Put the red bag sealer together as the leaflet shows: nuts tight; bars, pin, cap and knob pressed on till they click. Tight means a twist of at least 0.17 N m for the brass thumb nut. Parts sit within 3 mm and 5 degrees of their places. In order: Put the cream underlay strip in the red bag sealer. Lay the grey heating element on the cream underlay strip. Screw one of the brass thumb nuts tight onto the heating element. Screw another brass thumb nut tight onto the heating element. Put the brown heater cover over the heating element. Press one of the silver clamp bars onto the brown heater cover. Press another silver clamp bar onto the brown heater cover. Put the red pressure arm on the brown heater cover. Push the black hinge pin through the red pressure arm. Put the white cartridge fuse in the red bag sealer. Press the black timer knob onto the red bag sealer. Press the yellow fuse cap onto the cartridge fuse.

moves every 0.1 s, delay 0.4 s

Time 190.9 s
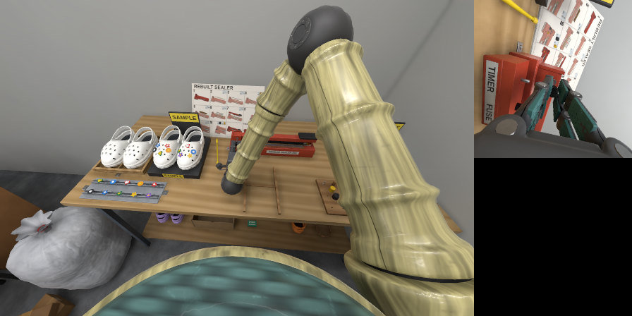C545 R500629398509501600500400501014e540517344

R501500504
R501500508
R501500510
R501500512
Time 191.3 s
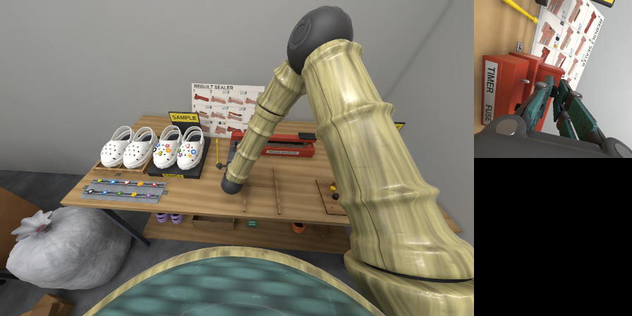C545 R500629399509501600500400501014e540517344

R502500513
R502500513e506503502
R502500515
R502500514
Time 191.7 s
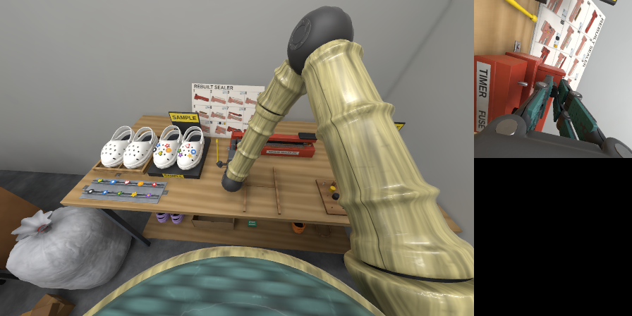C545 R500629402509501600500400501014e540517344

R502500512
R501500512
R502500512
R502500513
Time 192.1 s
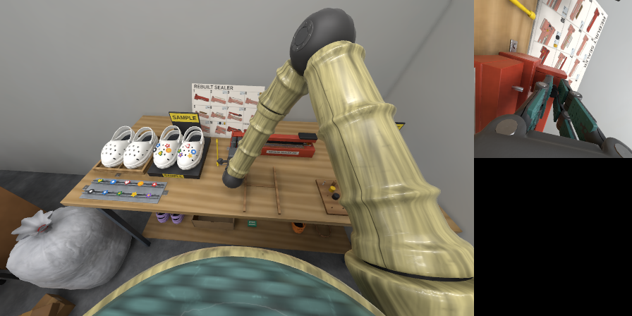C545 R501629406509501600500400501014e542517345

R502501514
R502501512
R502501509
R501501506
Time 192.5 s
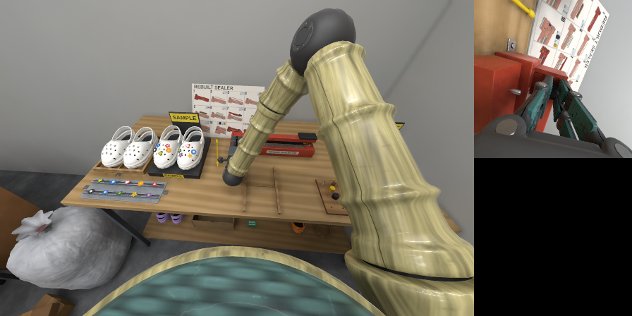C545 R501629408509501600500400501014e542518345

R501500504
R501500503
hold
hold
R501501502500500500514
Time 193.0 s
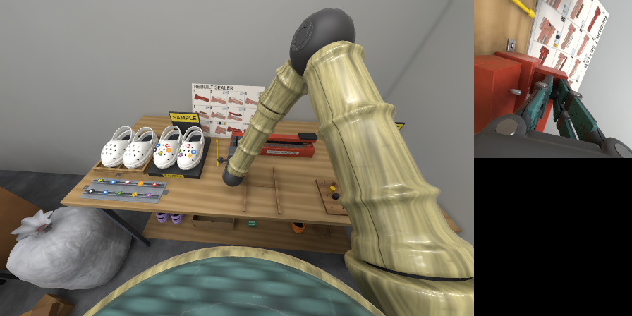C545 R501629408509501600500400501013e542517345

R501501501
R501500498
R500499493
R498499488
R497500485
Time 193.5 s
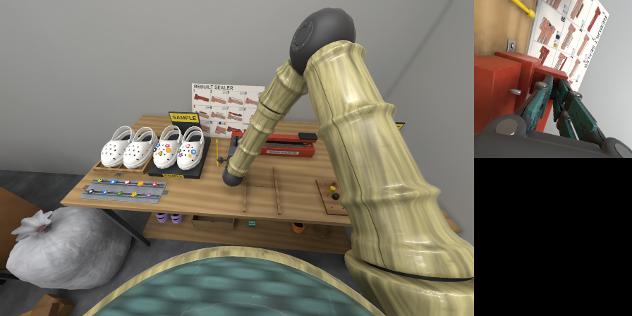C545 R501629408509501600500400501020e542517345

R498500487
R499500492
R500500496
hold
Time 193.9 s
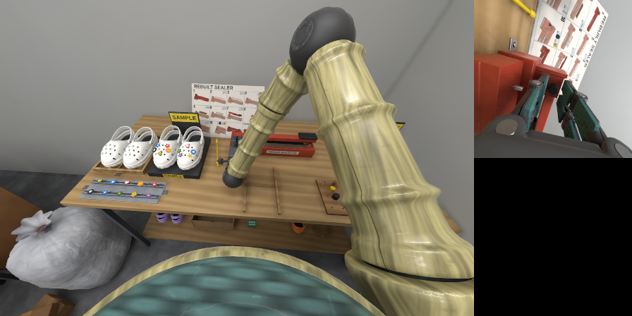C545 R501629405509501600500400501028e541517344

R501500500
hold
hold
hold
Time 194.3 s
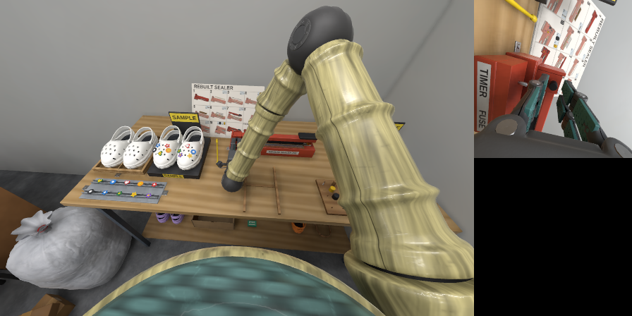C545 R500629401509501600500400501028e540517344

R500498497
R501497495
R504496492497501500500e509494497
R509496490494502500500
R517496487491502500500
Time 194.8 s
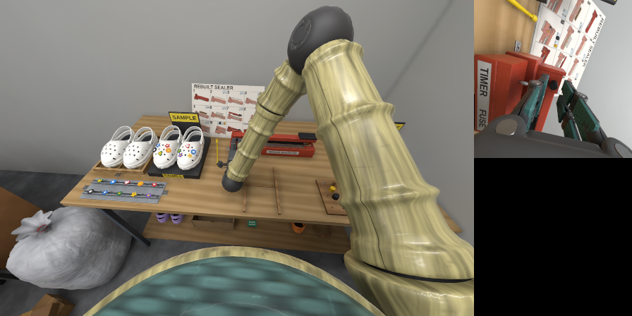C545 R501629401509501600500400501028e540516344

R522497485488502500500
R527498485485503500500
R531500486483503500500
R534501486482503500500
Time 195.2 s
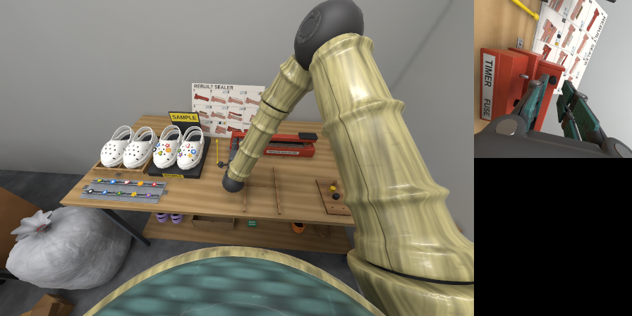C545 R503628397511505599501400505028e544513342

R534501485481504500500e544474479
R533501485481504501500
R533501486481504501500
R534501485481504500500
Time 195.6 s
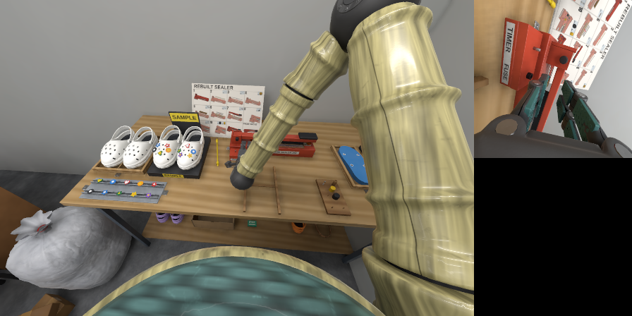C545 R514627391514526595501404526028e557503336

R533500485481504500500
R533500485481504500500
R533501485481504500500
R533501485481504500500
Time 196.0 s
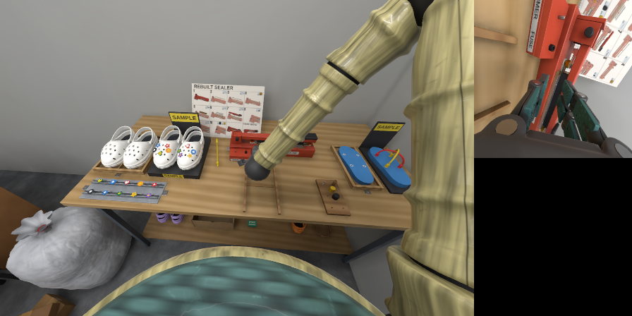C545 R531628383519555581505417555028e579490323

R533500485481504500500
R533500485481504500500
R534500485481504500500
R534500485482503500500e509490482
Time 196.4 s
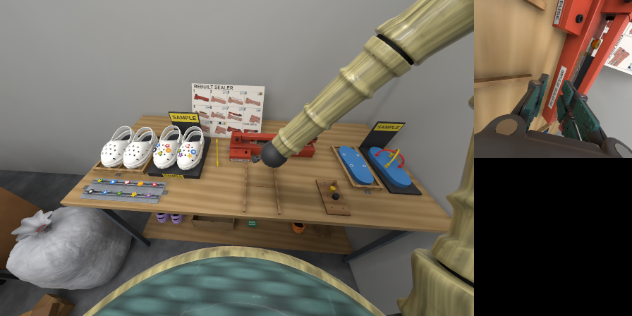C545 R544628377523573564509433573028e586482313

R535499485483502501500e529500485
R538500483483501504500e551509483
R539501483484499506500e564516480
R539502482486496508500e557515476
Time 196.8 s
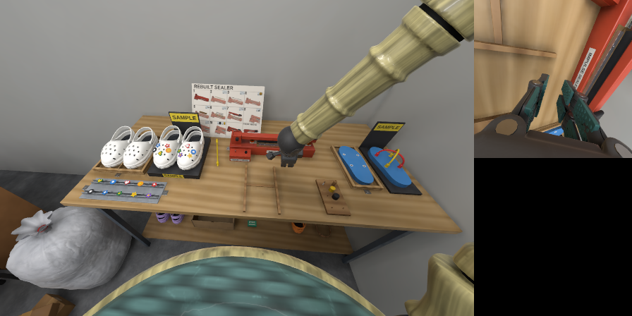C545 R560628369524590537515459590028e589473300

R538502482488494509500e547512474
R533503484490495509500e548517476
R528506486492496508500e549524479
R521509491494497506500e538523487
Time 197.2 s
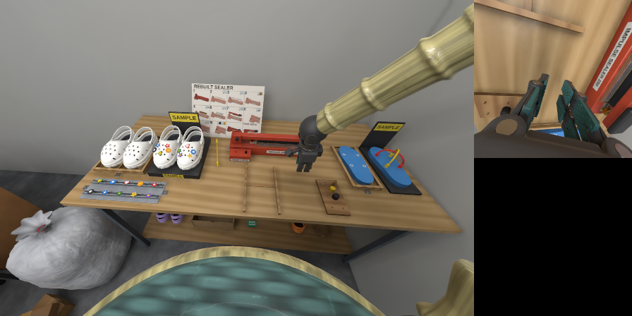C545 R576629361516598515516482597028e612478290

R513509494496498503500e523517494
R505507497e509509500
R500504499e501503503
R499502500500500500500e499500503
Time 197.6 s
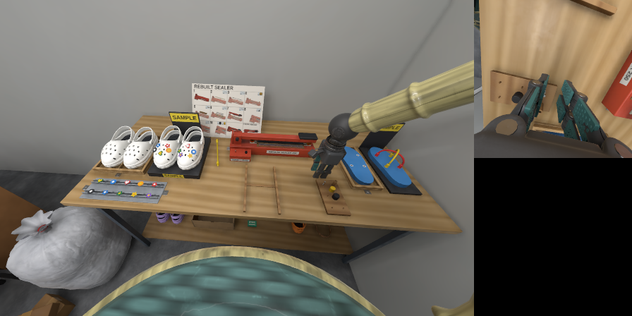C545 R589630355503600504511496599028e629485282

hold
hold
hold
hold
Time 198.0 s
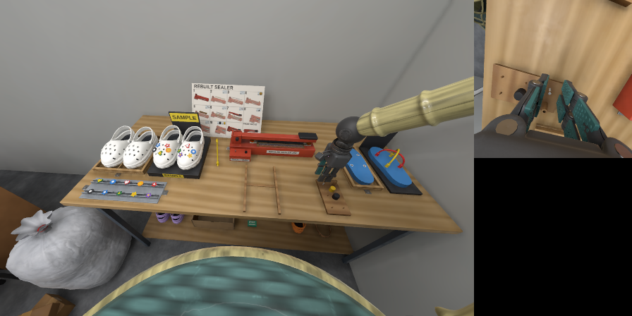C545 R592633353500600500510500600028e635489281

hold
R500499501500501500500
R500499501500502500500
R501500501500505500500
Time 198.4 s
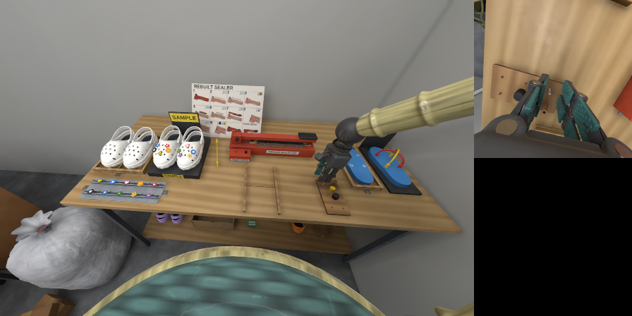C545 R592634353500600500510500600028e635489281

R502500501500508500500
R503499502500510500500
R503499502500511500500
R503500502500510500500
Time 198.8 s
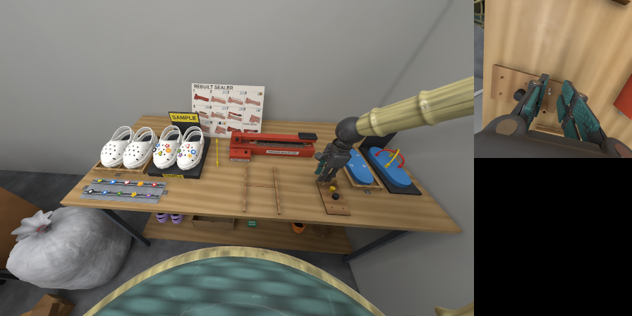C545 R592634353500600500514500599028e634489281

R503500501500509500500
R502500501500506500500
R500499501500503500500
R499500500500502499500
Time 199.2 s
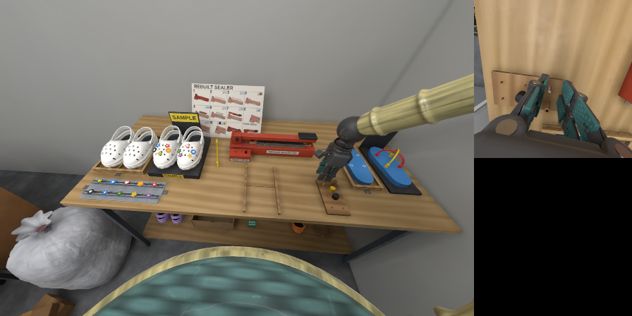C545 R594633354500600500529500596028e632487282

hold
R499499500500500500500
R500499500
hold
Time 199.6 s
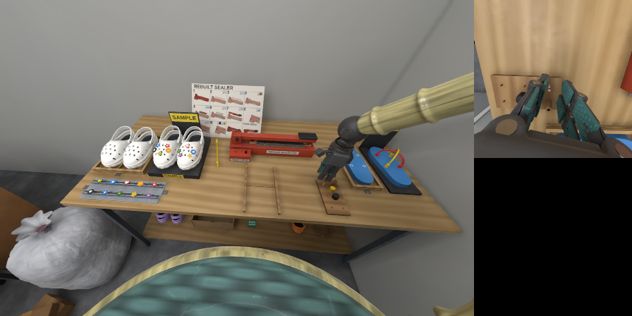C545 R594634355500600500535500594028e630486282

hold
hold
R499503499
R499506498
